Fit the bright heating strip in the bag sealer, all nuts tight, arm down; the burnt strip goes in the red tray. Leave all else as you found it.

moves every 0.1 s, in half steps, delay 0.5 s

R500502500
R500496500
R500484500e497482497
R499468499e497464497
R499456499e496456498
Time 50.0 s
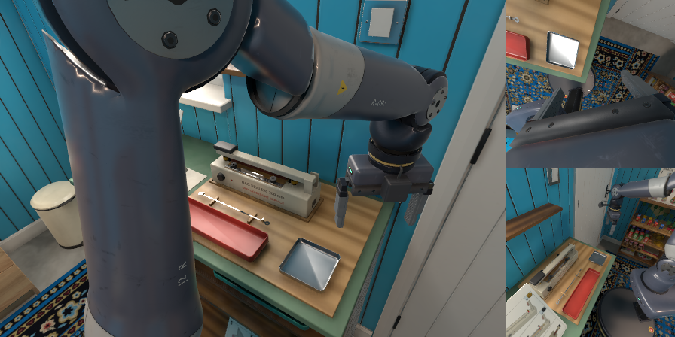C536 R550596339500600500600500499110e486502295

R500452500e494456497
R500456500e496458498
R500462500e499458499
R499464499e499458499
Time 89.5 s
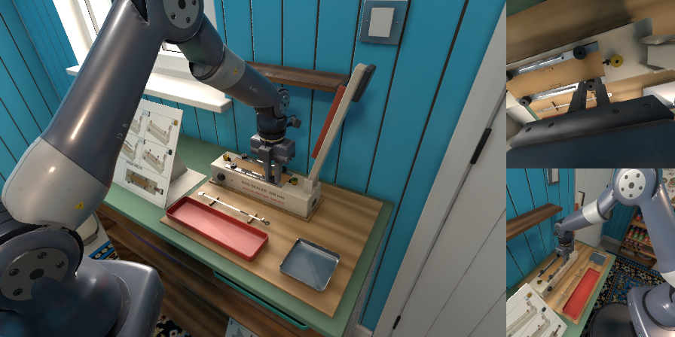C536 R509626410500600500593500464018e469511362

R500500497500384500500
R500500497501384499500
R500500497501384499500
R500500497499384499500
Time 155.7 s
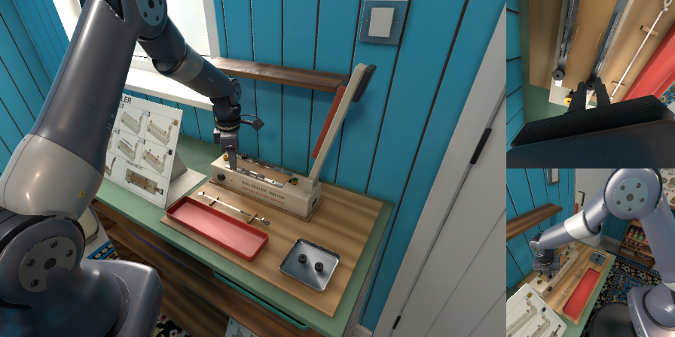C536 R480626430499600500525500403019e454511373

R499500499501382499500
R499500499499384499500
R500500497499384499500
R500500497500384500500
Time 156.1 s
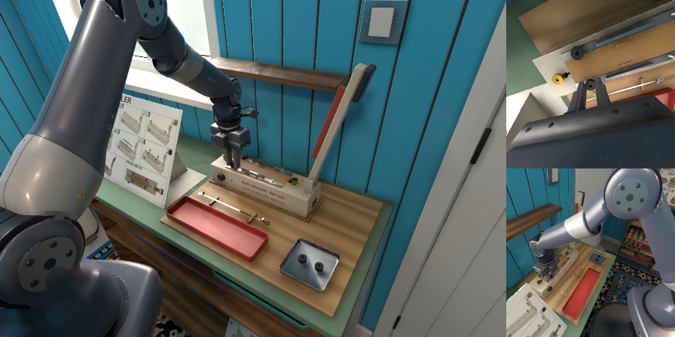C536 R480626430499600500591501458019e454512373

R500500497500382500500
R499500499500384500500
R499500499500384500500
R499500499500384500500
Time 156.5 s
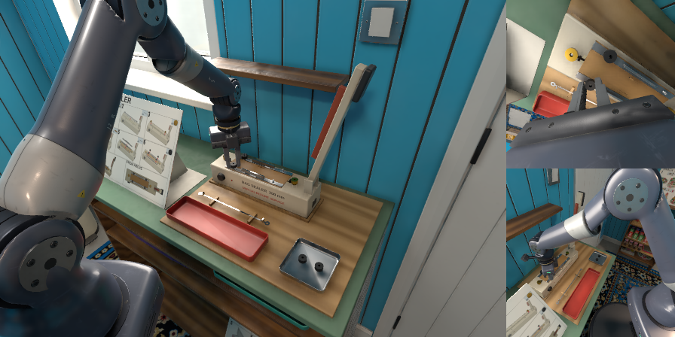C536 R480626430500600499590500544019e453511373

R500500497500384500500
R500500497500384500500
R500500497500392500500
R500502497500432500500
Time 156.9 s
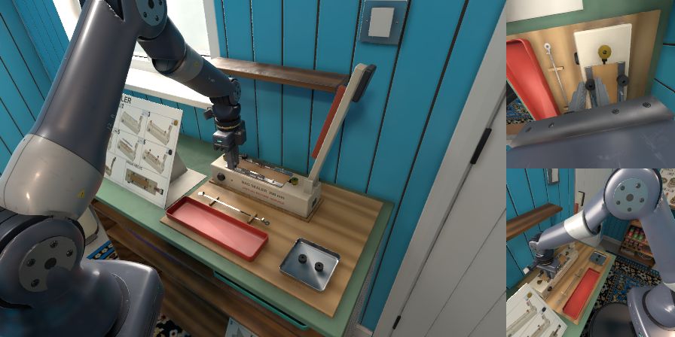C536 R480626430500600500521500598019e453511373

hold
hold
R500502497500500500500
hold
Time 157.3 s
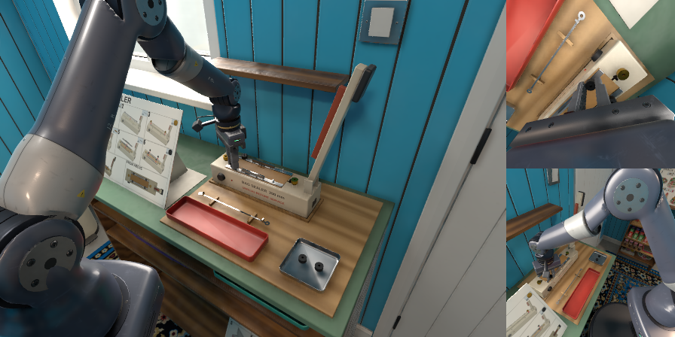C536 R480626430500600500440500580019e453511373

R500502497500502500510
R500502497500518500505
R500500500500540500500
R500500500500572500500
R499500499500602500500
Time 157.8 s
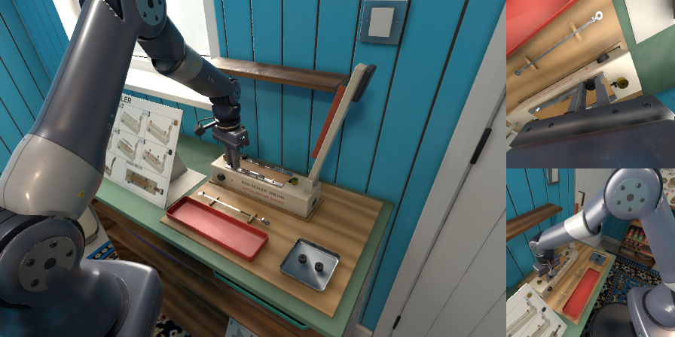C536 R480626430500600500432500573019e453511373

R499500499500614500500
R499500499500614500500
R501502499501618499500
R500502497501618499500
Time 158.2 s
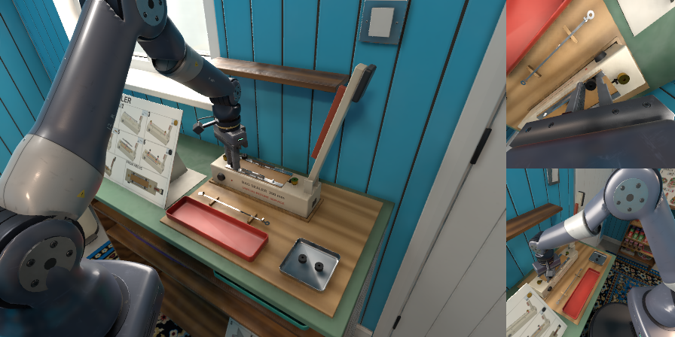C536 R480626430500600499458501591024e453511373

R499500499500616500500
R499500499501616501500
R500502497501616501500
R500502497500616500500
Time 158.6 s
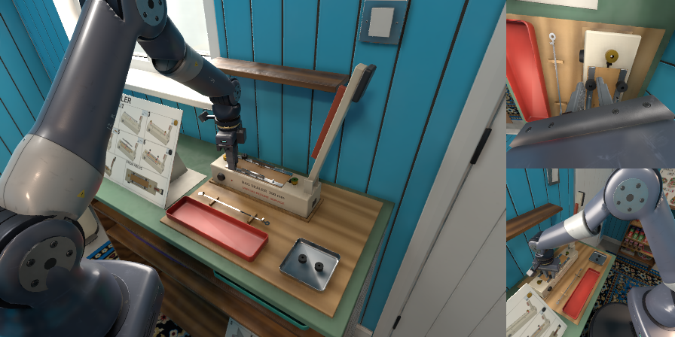C536 R480626430500600500544500590024e453511373

R500502500499618501500
R500500500500618500500
R500500497500616500500
R499500499500616500500
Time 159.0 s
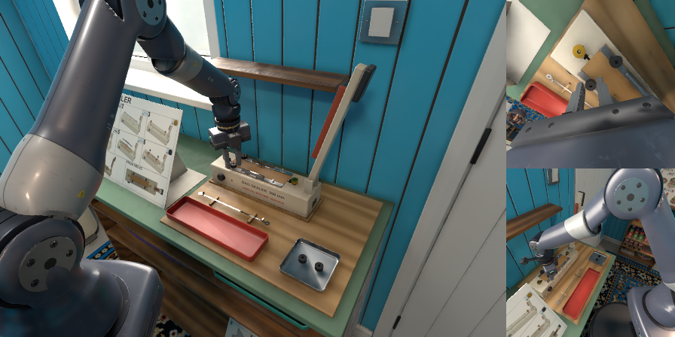C536 R480626430500600500597500524024e453511372

R500502497500616500500
R500502497500616500500
R499500499503616500500
R500500500501618499500
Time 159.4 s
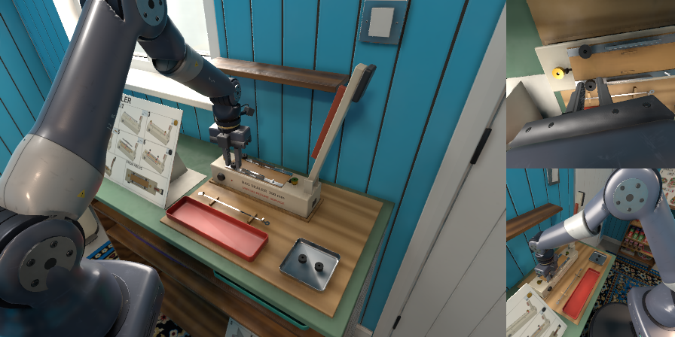C536 R480626430500600500579500439024e453511373

R500502497500618500500
R500502497500616500500
R499500499500616500500
R500500500501616501500
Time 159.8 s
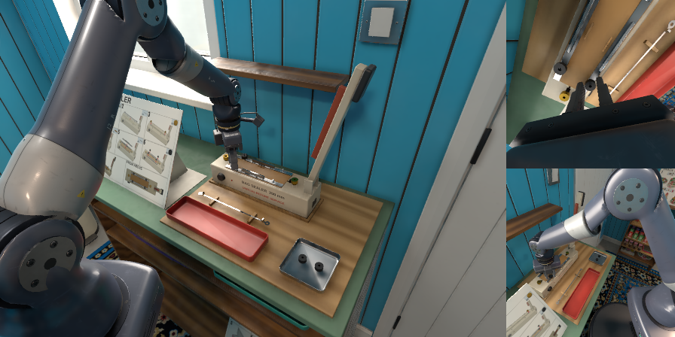C536 R480626430500600500503500400024e453511372

R501502499501616501500
R500502497500608500500
R499502499500566500500
R499500499
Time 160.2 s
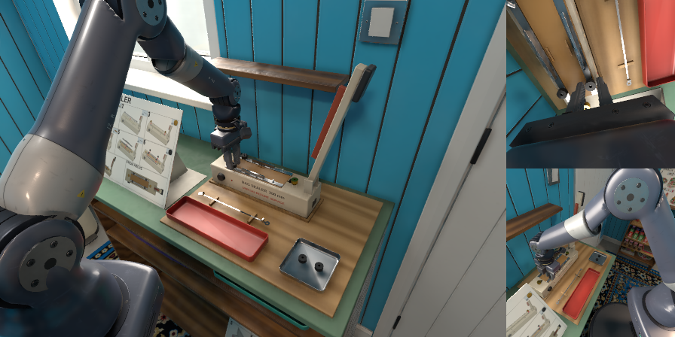C536 R480626430500600500424500436024e453511373

hold
R500500497500500500500
hold
R501502499500496500492
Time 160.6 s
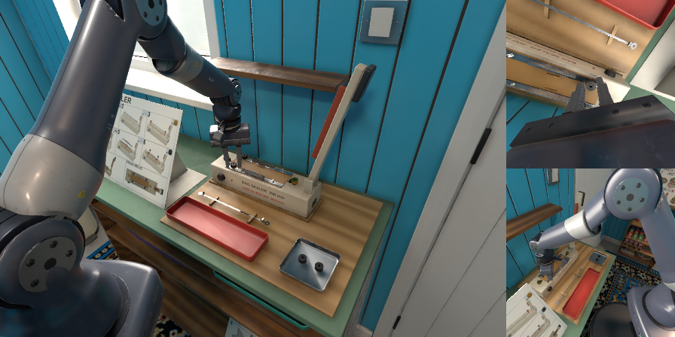C536 R480626430500600500400500503024e453511373

R500502500500482500500
R499502499500462500500
R500502497501428499500
R500502497501398499500
R500502497500386500496
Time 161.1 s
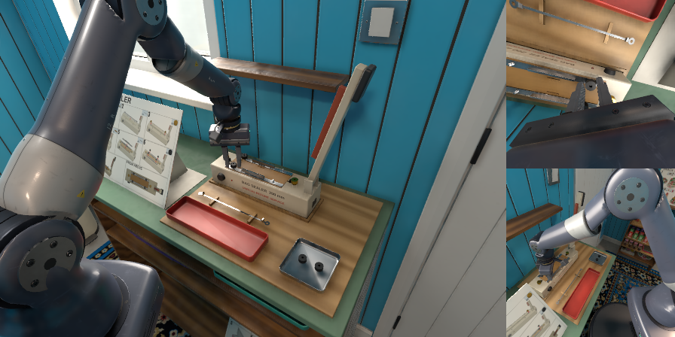C536 R480626430500600500400500503021e454511373

R500502497499384499500
R500502497499384499500
R500500497500384500500
R500502497500384500500
